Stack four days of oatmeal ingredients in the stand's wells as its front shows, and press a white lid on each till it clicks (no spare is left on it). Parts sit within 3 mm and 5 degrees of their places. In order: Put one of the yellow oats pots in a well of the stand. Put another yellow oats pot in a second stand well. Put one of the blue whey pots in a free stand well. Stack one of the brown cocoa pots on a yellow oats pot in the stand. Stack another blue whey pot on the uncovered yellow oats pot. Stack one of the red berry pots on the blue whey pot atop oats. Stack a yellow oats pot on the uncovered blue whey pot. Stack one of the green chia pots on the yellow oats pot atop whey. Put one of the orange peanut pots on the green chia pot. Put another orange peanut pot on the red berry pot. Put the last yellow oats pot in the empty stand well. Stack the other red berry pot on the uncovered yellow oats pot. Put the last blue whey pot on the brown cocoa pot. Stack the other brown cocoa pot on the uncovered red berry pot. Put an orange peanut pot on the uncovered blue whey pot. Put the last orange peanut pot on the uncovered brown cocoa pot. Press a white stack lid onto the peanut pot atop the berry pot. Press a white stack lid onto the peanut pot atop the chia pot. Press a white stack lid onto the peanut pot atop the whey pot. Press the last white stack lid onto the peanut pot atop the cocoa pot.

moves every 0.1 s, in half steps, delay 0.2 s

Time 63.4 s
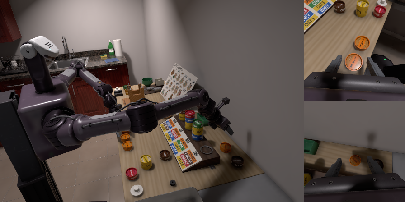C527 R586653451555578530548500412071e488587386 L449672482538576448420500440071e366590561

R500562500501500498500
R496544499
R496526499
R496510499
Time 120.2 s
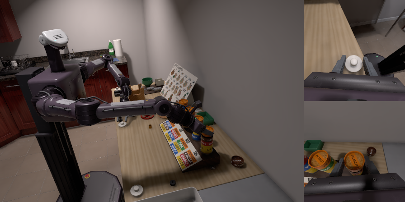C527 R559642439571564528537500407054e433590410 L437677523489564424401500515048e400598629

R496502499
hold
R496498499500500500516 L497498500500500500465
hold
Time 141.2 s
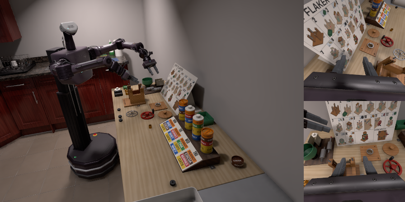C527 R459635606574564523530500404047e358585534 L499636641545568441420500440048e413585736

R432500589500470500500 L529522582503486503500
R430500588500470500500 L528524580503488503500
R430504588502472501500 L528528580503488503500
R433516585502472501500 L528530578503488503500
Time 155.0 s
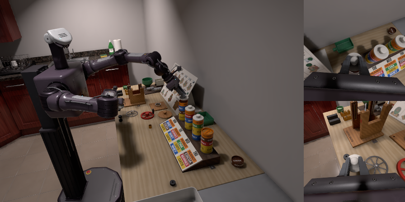C527 R430665565510564576599500487021e442602441 L542631515562577483473500404021e442579576

L497498500
hold
L494498498
L491500495498502499500
L490502494
L494508498
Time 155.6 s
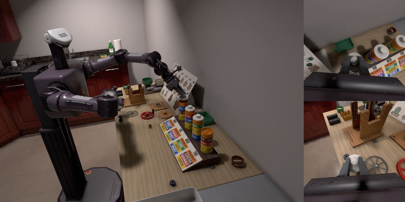C527 R430665565510564576599500487021e442602441 L542631515562577483473500404021e442579576

L496512499
L497516500
L497514500
L497510500
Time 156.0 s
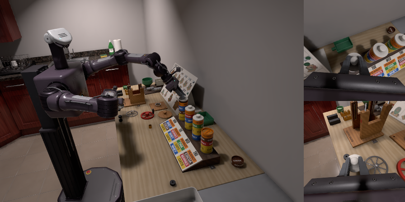C527 R430665565510564576599500487021e442602441 L541633514562576482473500404021e443580578

L497508500e500502494
L496508502
L496508502
L496514502
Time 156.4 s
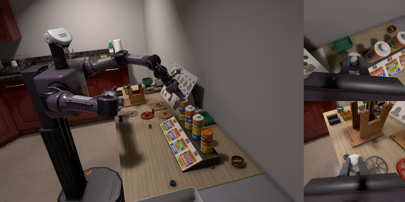C527 R430665565510564576599500487021e442602441 L541636514562576482473500404022e443581578

L496518502
L494522500
L494526500
L493530502
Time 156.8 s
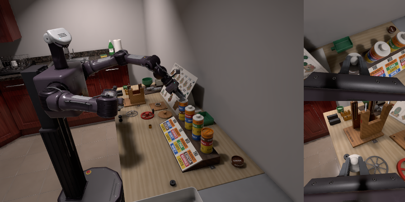C527 R429665565510564576599499487021e442602441 L541636514563575482473500404022e443581579

hold
L496530502
hold
hold
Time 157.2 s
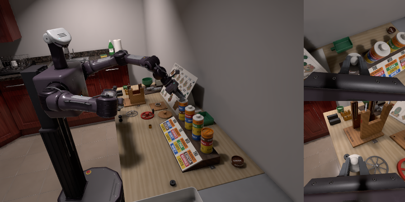C527 R429665565510564576599499487021e442602441 L541636514564574481473500404022e443581579

L495520503
L496512502
L496504502
L496498502502502504520
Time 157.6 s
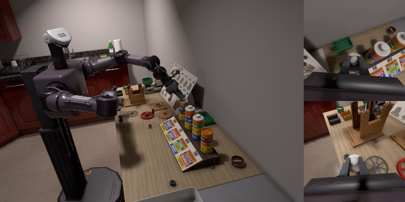C527 R429666565510564576599500487021e442602441 L541636514564575482473500404021e443581579

hold
hold
hold
hold
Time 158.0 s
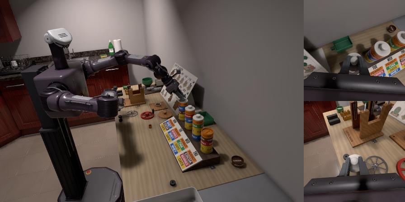C527 R430665565510564576599500487021e442602441 L541636514562576482472500404022e443581578

hold
R498498499 L497496500
R507496492500502500500 L497492500
R518492486500504500500 L497484500
R535484475500508500500 L494474500
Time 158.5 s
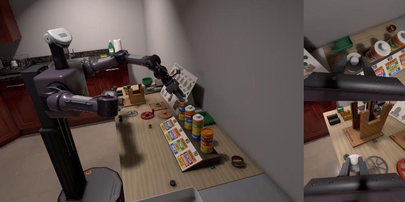C527 R430665565510564576599500487021e442602441 L541636515562576482472500404042e443581578

R551478463500512500500 L492464501
R565474451500516500500 L483462504
R574472440500520500500 L471464509500500500538
R577470434500520500500 L460472512
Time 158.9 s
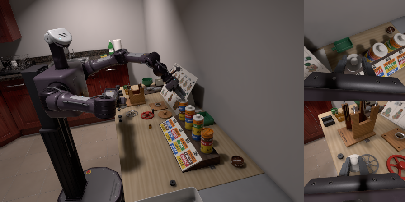C527 R439662558516564575598500480021e439599431 L540630515562576482472500404042e442577579

R575468430500520500500 L451484516
R572468427498520499500e465478443 L445490521
R569470425498520499500e463480446 L438494522
R567470423500520500500e460480449 L432498523
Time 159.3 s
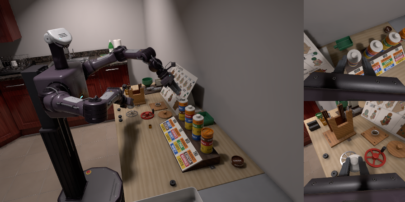C527 R457655543527564572594500465021e432594417 L531625518562576482472500404056e439574589

R566470422500520500500 L429502523
R570468423500520500500 L433502521
R573466426500520500500 L440504519e485494532
R573468429500520500500 L450506517
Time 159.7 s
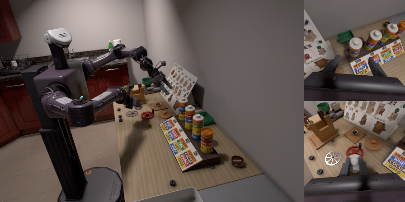C527 R472648525538564567587500451021e422591407 L516625523562576482472500404080e435574601

R573470429500520500500 L461506514
R576470429498520499500 L472504510
R576466429498520499500 L482502505
R573468429500520500500 L490500502
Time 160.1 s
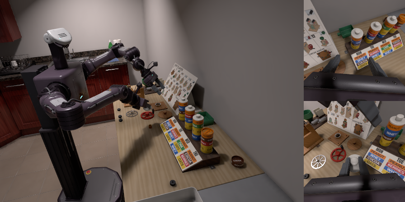C527 R489641508548564560578500438021e417589402 L507626526562576482472500404080e432574606

R572468427500520500500
R573468429500520500500
R573468429500520500500e505484507
R572468430498522499500
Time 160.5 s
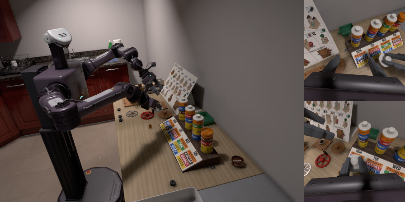C527 R506634492556564553568500427021e415588401 L505626527562576482472500404080e432574607

R572466430498522499500
R572468427500520500500
R572468427500520500500
R572470427498520499500
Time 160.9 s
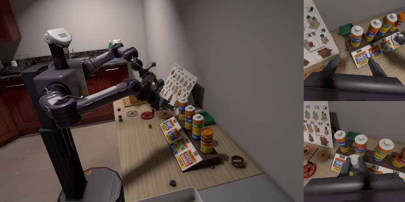C527 R520628478563564544557500418021e416585402 L505626527562576482472500404080e432574607

R573476429498520499500
R575484427500522500500
R573494426500522500500
R572510427498520499500
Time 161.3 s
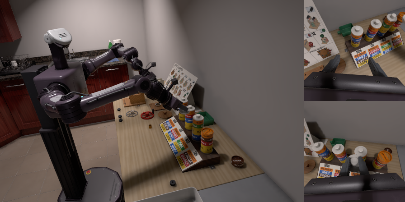C527 R537623461569564534544500410021e420583406 L505626526562576482472500404080e432574607

R566524431498520499500
R552536447498516499500
R535544464498512499500
R519538479
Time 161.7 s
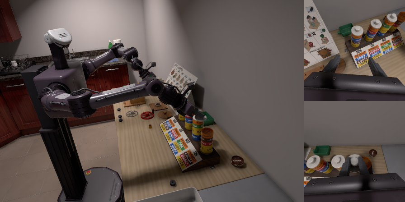C527 R553625444573565523530500405021e428583414 L505626526562576482472500404080e432574607

R505526491500504500500
R500512500
hold
hold
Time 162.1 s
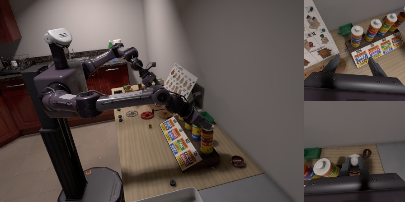C527 R559633438574565518524500403021e432587418 L505626526562576482472500404080e432574607

hold
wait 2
R495498503
R492496506
hold
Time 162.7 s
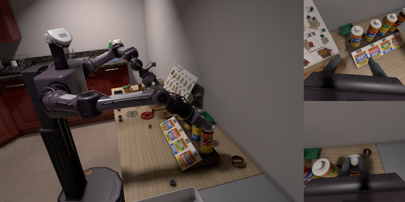C527 R560634438574565518524500403021e432587418 L505626526562576482472500404080e432574607

hold
hold
R497506503501498498500
R499512504
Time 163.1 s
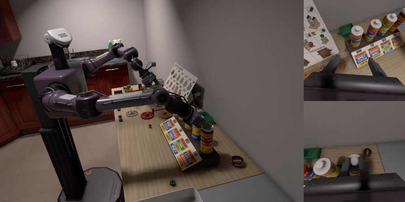C527 R559633439574565518524500403021e431587418 L505626526562576482472500404080e432574607

R497514503
R497514503498500499500
R496514502
R496510502
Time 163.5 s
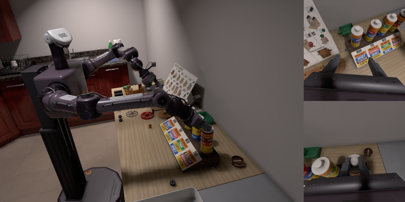C527 R559637439575564519525500403021e431589418 L505626526562576482472500404080e432574607

R496508502
R496510502
R495514503
R495520503
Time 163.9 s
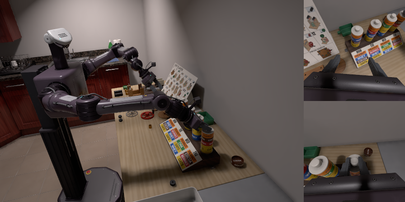C527 R559638439575563519525500403021e431590417 L505626527562576482472500404080e432574607

R495524503
R493530502
R493534502
R493538502
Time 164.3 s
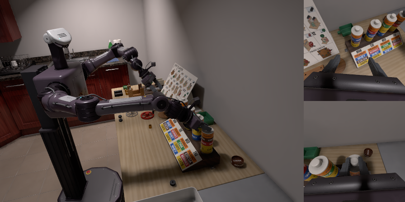C527 R559638439576562519524499403021e431591417 L505626527562576482472500404080e432574607

R493538502
hold
hold
R493526502
R496514502
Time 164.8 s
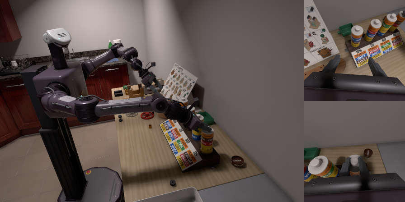C527 R559638439577560519524500403021e431592416 L505626527562576482472500404080e432574607

R496506502
R496500502499500504520
R496498502
R493498502500500503500
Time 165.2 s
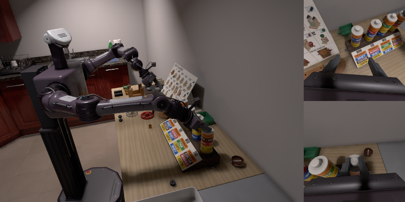C527 R559638439576563519524500403021e431591417 L505626527562576482472500404080e432574607

hold
R496496502
hold
R497496503
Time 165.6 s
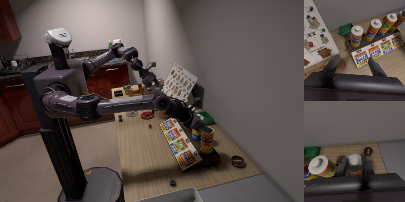C527 R559638439575564519524500403041e431590417 L505626526562576482472500404080e432574607

R496486502
R493474502
R487462499
R478456494e491478492
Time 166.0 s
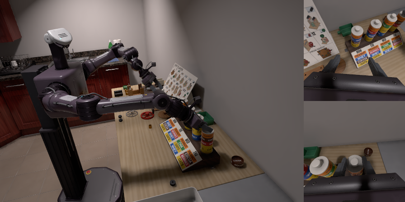C527 R559637439575564519524500403041e431590417 L505626526562576482472500404080e432574607

R461470487e478484473
R446496482500500500538e466500457
R439532476e457516449
R438560477
